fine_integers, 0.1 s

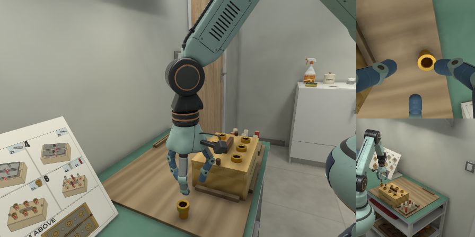R 324 402 110, -1 0 -100, 48 88 0, 52, tips 0 -34 146, 30 17 146, -30 17 147. Base. Camera 42 701 399, 68 -66 -30, -71 -71 -5
32447,40213,10969,-7769,-30392,54,5248,0,-3442,14647,2970,1678,14627,-2978,1679,14669,0,0,0

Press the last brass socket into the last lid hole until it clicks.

32873,41914,7810,-7780,-30474,1,5243,0,-3442,14652,2969,1696,14666,-2994,1688,14670,5,0,-1
